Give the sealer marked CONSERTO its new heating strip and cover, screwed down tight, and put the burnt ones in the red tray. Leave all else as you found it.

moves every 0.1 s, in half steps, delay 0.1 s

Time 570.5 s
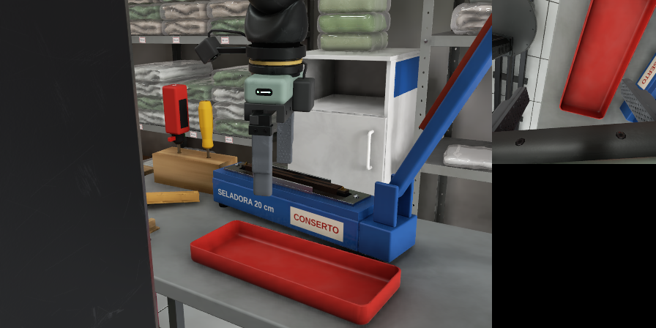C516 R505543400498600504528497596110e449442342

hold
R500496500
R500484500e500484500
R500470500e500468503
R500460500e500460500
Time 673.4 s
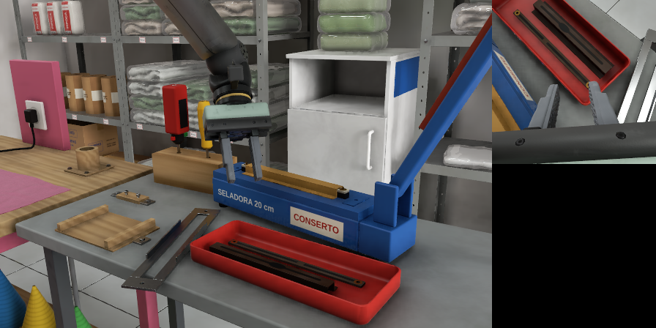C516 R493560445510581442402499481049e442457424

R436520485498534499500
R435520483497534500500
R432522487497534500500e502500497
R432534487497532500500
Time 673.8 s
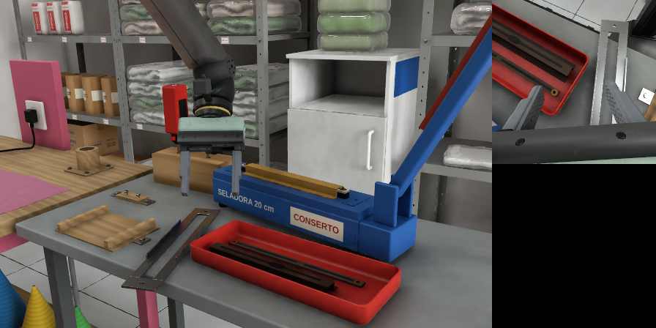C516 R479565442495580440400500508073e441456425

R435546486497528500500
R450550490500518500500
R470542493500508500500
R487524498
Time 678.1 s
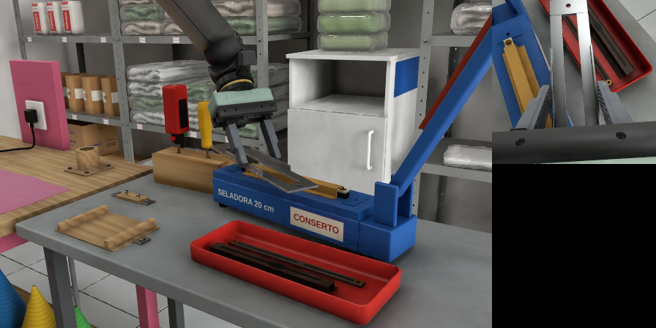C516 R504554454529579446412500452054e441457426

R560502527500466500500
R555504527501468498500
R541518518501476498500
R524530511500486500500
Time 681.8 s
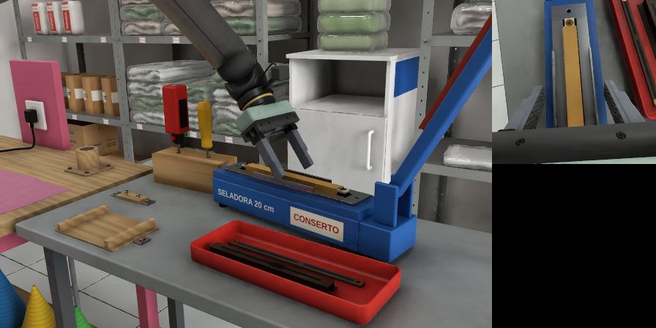C516 R517560461544579457430500428070e445464427

R411484538500492503500
R407498537500492503500
R403500532502492504500
R402496521503492502500
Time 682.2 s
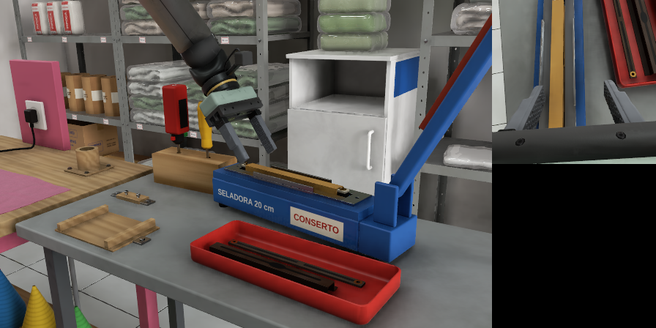C516 R499556469545580461435499424070e436455429

R405488493502492501500e462450487
R408486473500494503500
R412498487502494504500
R412516517502492504460
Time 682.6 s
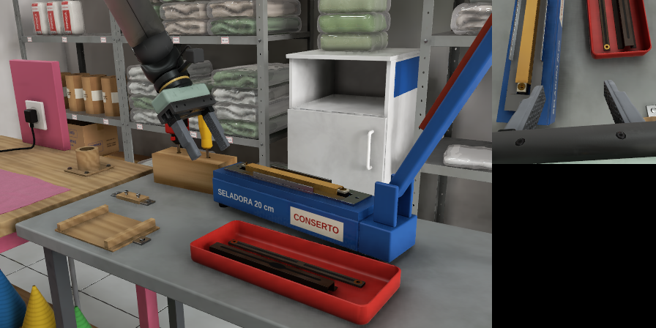C516 R478554468546581465440500420070e427444427

R420532543500492503460
R430540560500492503472
R434544568502492501500
R433546565502494501500
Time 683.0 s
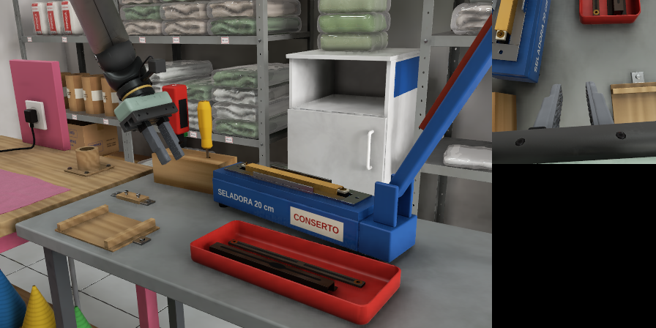C516 R460559477547583469445499416024e421446433

R433548562502494504500e485546546
R437548557503494502500e485546544
R449544541502496501500
R459538524
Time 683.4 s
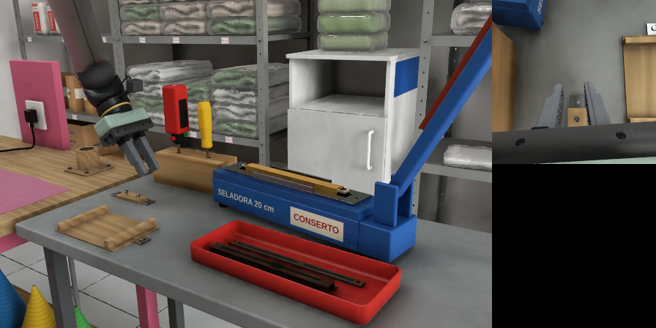C516 R445570490547584472449500414024e417456444

R480522510
hold
hold
hold
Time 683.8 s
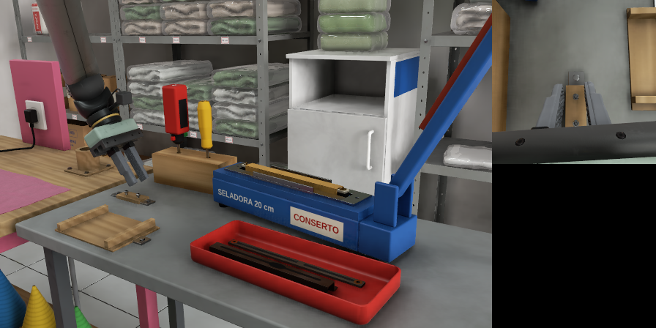C516 R440575494547584473450500414024e414460448

hold
R500516500500498500496
R500532500
R500534500
R501526498
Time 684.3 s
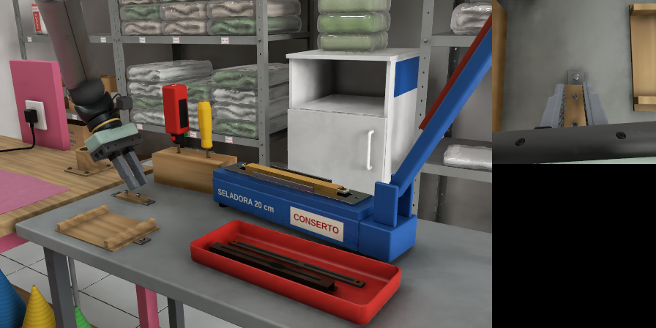C516 R439579494547584473450500413020e414462449

R501514498
hold
hold
R500500500500500500480
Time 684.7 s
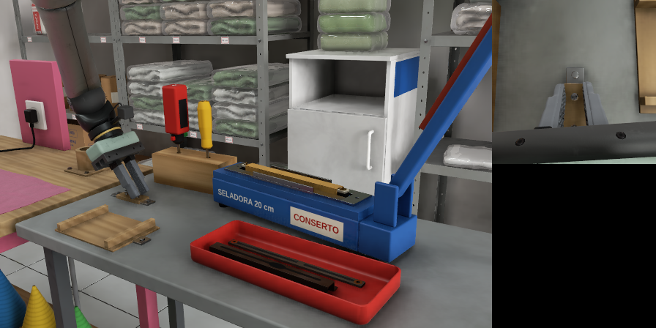C516 R440582494547584473450500413020e414464450

hold
hold
hold
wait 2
R500488500
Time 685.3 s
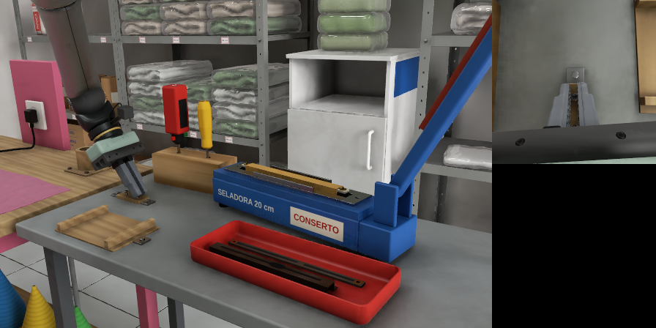C516 R440582494547584473450500413008e414464450

R500472500
R505450496
R517436490
R546446475
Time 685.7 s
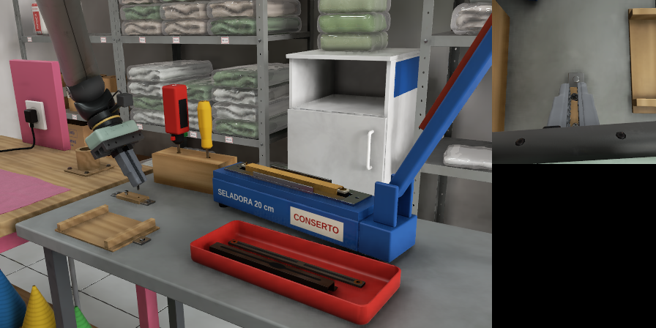C516 R441574493547584473451500413008e414460448

R576464459e537468458
R590472453e542474454
R592474451e537476458
R589474452e534478458
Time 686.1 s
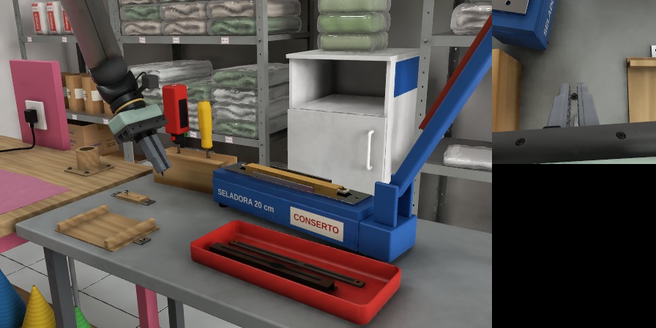C516 R457566484547584473450500413008e421452439

R589474452
R589474452
R589474452
R590476453
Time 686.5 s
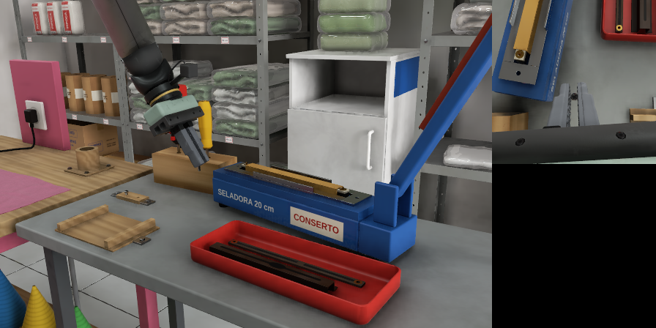C516 R477560473547584473450500413008e428447430

R590476453
R590478453
R589480452e534502461
R592486451e538506463
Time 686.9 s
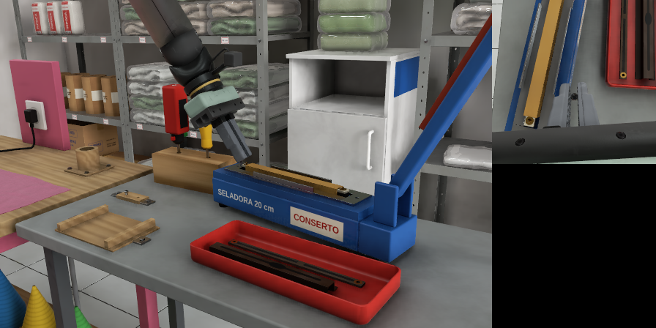C516 R498555463547584473450500413008e434446421

R592490451e537512468
R590494453
R592498451
R592506451
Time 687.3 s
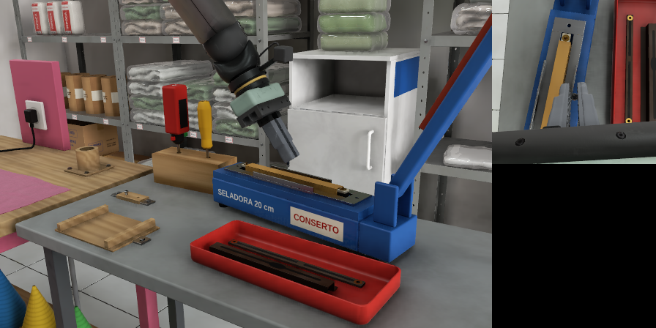C516 R518553452547584473450500413008e443448414

R585516454
R566524465
R545528476
R524518488
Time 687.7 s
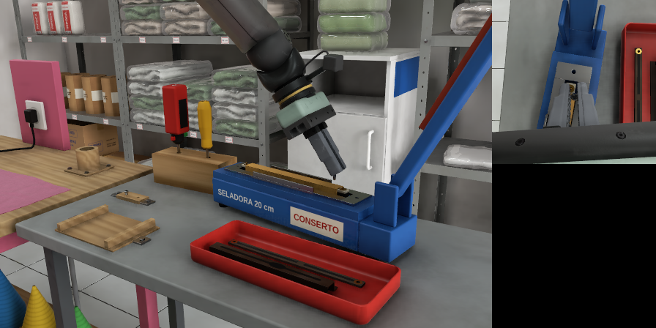C516 R535557443547584473450500413008e451456409

hold
hold
hold
R510502493
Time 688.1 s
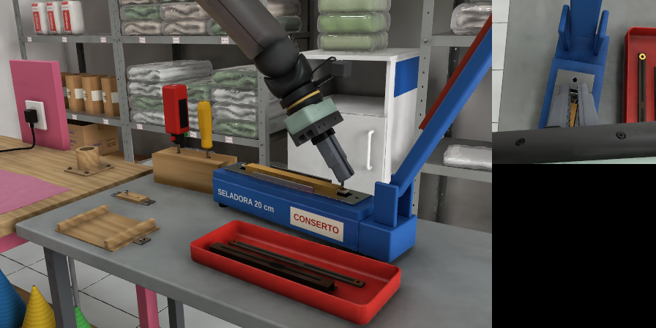C516 R537558442547584473451500413008e453458409

R522504487
R524508485
R520510487
R510512493
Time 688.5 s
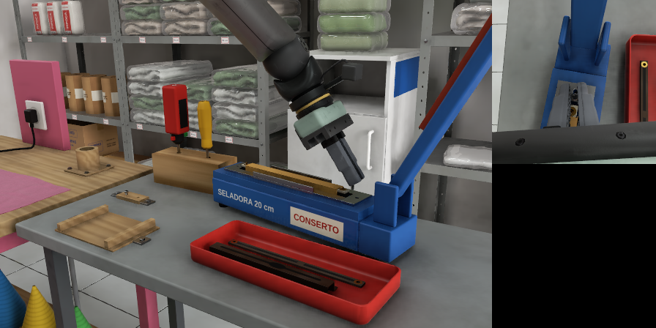C516 R541560439547584473450500413008e454460408

R504514498
hold
hold
R500500500
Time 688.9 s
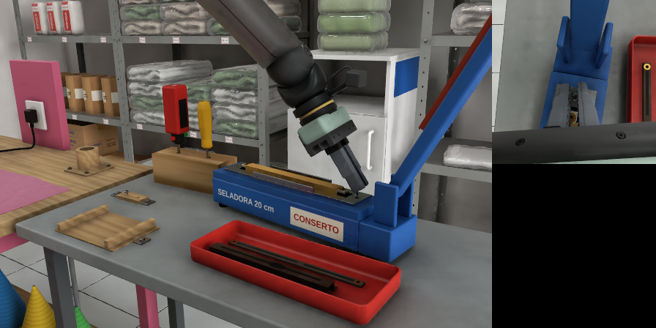C516 R542562439547584473450500413008e456462408

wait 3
R500502500
R500506500
R500508500
R500510500
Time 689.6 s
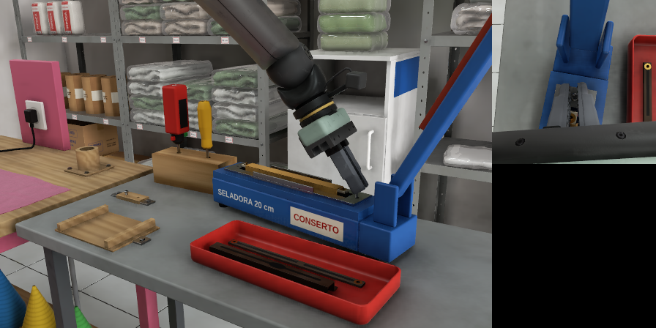C516 R542563439547584473450500413008e456463408

R500510500
hold
hold
hold
R502500501500500500514
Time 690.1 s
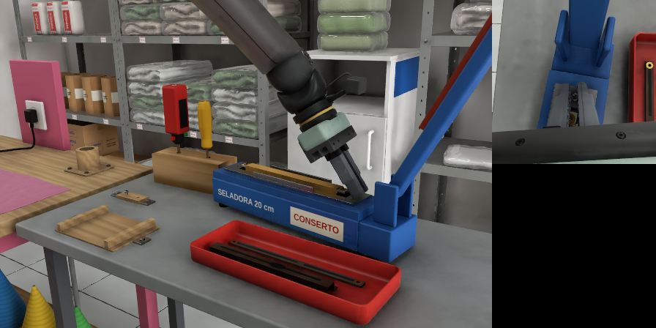C516 R542564439547584473450500413008e456464408

hold
hold
hold
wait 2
R497476500e498486489
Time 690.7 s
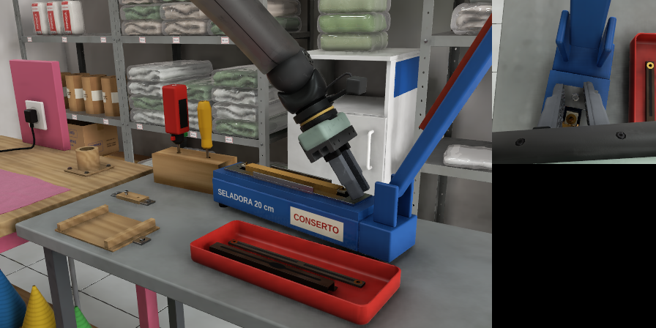C516 R542564439547584473450500413022e456464408

R489454504
R464452518503502502500
R435466536504504505500
R419484544504506508500
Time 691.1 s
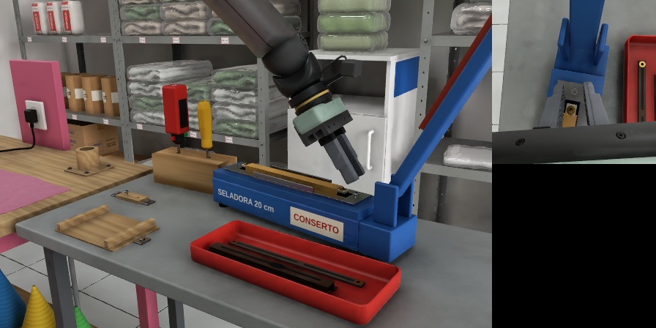C516 R539557440546585474450501413022e454458406

R414498548504506508500
R411504548505506506500
R411502548505508506500
R411504548506508509500e478484516
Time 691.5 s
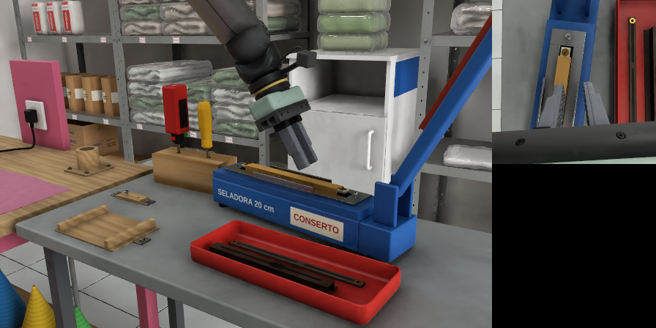C516 R519555451541588475446501416022e446451411

R411506548506506509500e479486514
R412508547505506506500e478490519
R411510548505506506500
R411516548504506508500
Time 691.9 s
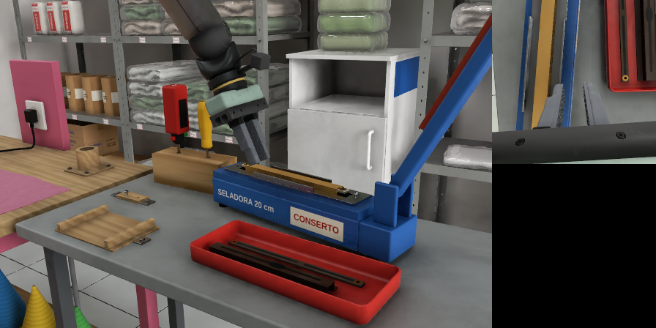C516 R500556462535591477442502419022e441447415

R412518547504506508500
R414520548507506508500
R414520548507506508503
R412522547504506508500
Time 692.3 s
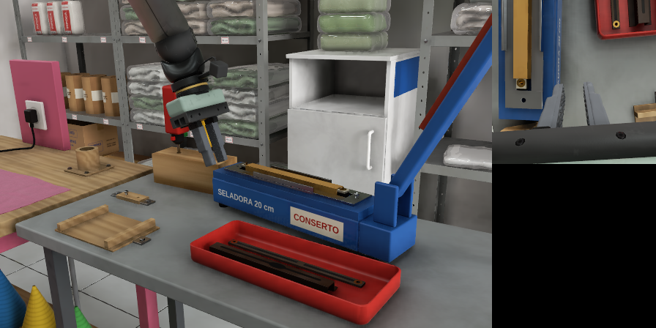C516 R480560472529593479438502422022e436447421

R412522547504506508500
R415522546505506506500
R414520548505506506500e484514528
R414520548507506508500
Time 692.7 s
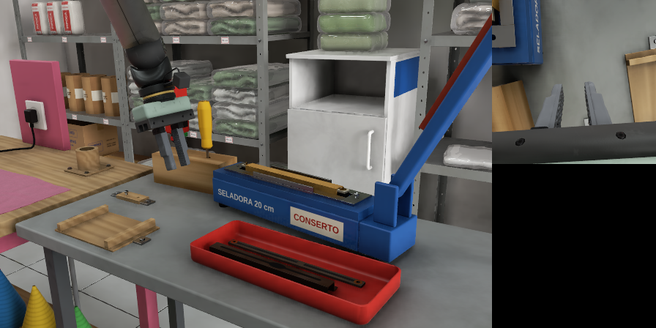C516 R460565483523596481434501425025e431449428

R415522546507506508500
R415526546505506506500
R419532544504506505500
R440534533
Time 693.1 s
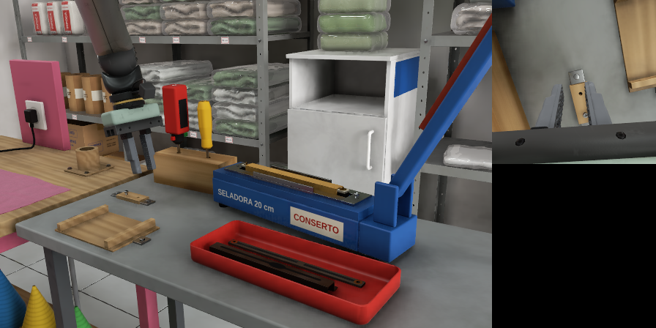C516 R441570493517597485431501428025e426452435

R462532521502500501500
R482518511502500501500
hold
R501500498
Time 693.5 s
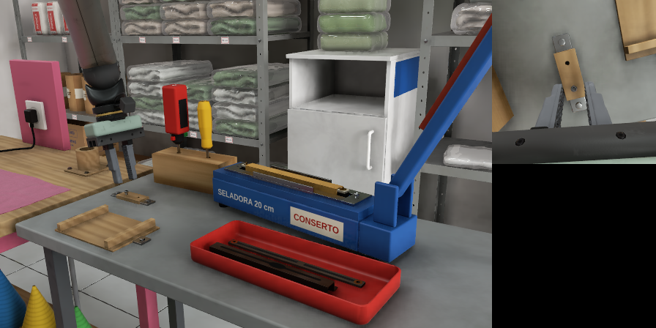C516 R431576499515598485430500429025e423457441

hold
hold
R500500500
R500510500500500500495
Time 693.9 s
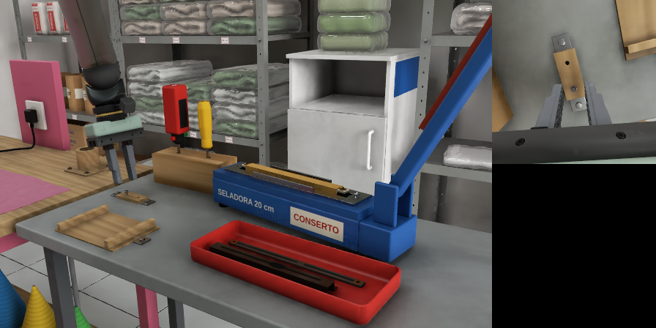C516 R431576499515598485430500429025e423457441

R500526503
R500532503
R500528500
R501520498
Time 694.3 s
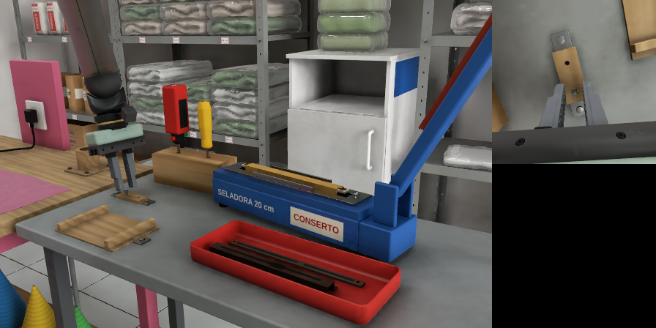C516 R431581499515598485430500429020e423460443

hold
hold
R499500502500500500480
hold
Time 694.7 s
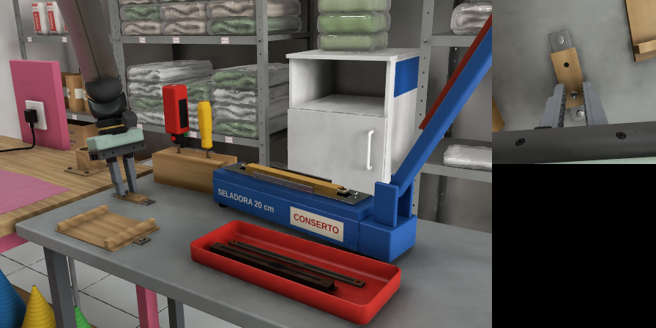C516 R431583499515598485429500429020e423461444

hold
hold
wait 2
R500488500
R501474498
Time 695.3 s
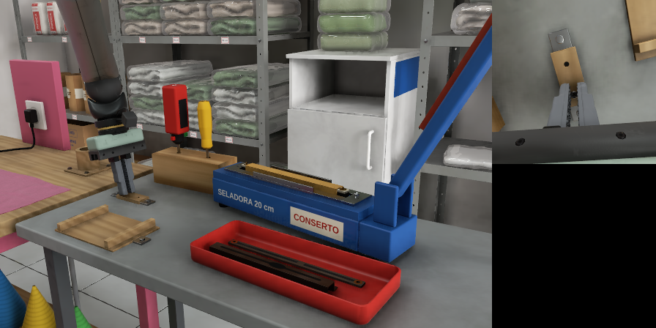C516 R431583499515598485429500429008e423462444

R502454497
R510442493
R536444475499504502500e522466461
R563456460499506502500
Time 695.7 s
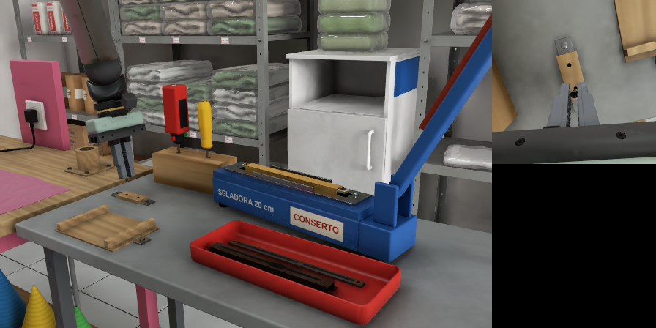C516 R433572498515598485429500429008e423455440

R577464451500506500500
R577468451500506500500
R579470449500506500500
R580472450500508500500
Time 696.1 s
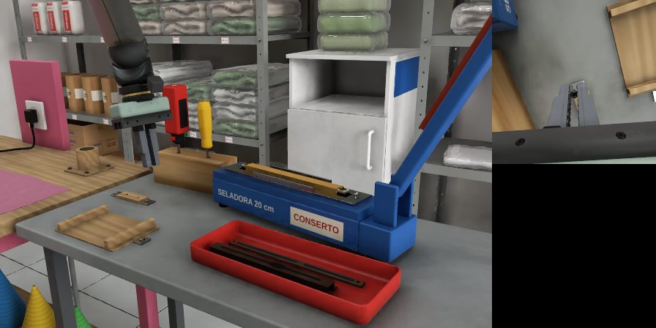C516 R450564487514598485426500433008e430449429

R581470456500508500500
R582470464498506499500
R583472493498506499500
R582476527500506500500
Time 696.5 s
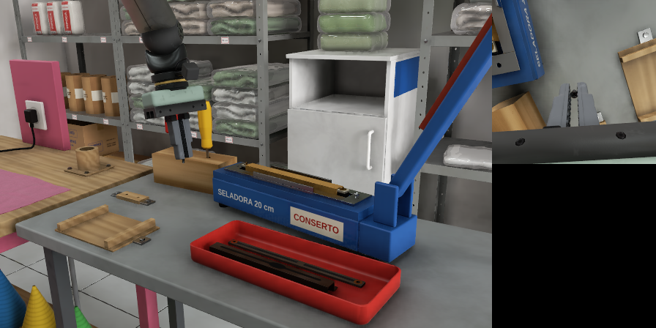C516 R468558478513598484422500437008e435446420

R577492551500504500500e533558522
R569506557
R554520548501502498500
R535526534
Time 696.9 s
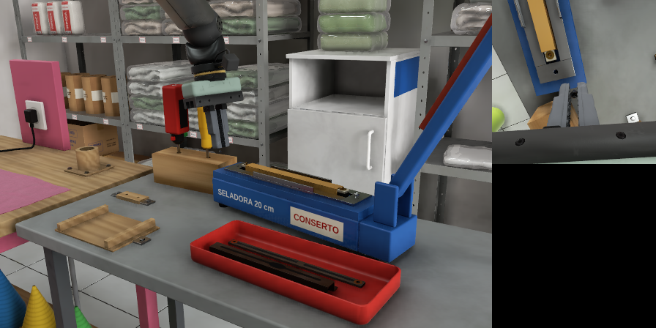C516 R485557489512598483421499439008e442457425

R515518516
R504506505
hold
hold
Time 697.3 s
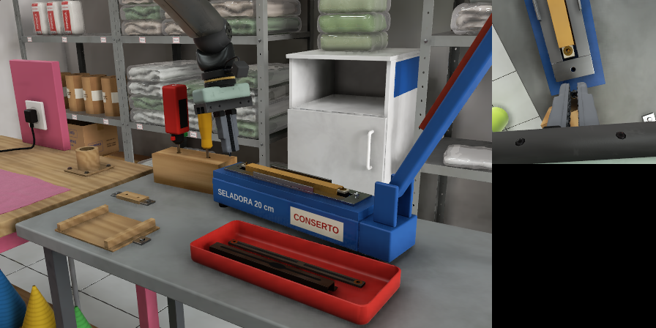C516 R488560492513598484420500439008e443464428

R508500489
R516502479
R518506476
R514510481
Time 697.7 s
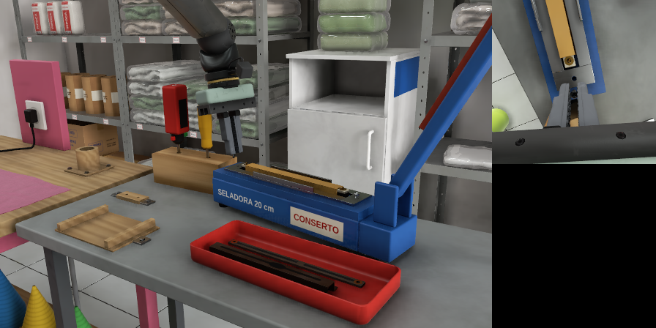C516 R490560489513598484420500440008e444464427

R508512489
R502514497
hold
R500502500
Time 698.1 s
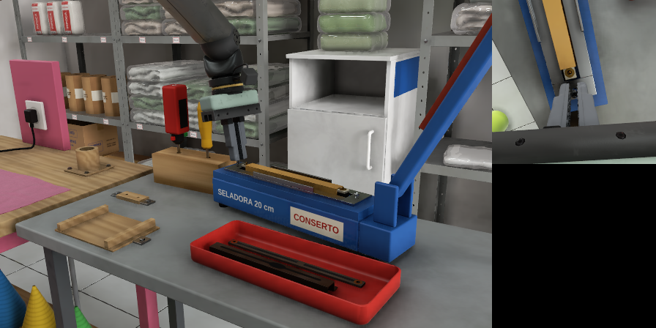C516 R492563487513598484420500440008e445464426

hold
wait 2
R500502500
R500506500
R500508500
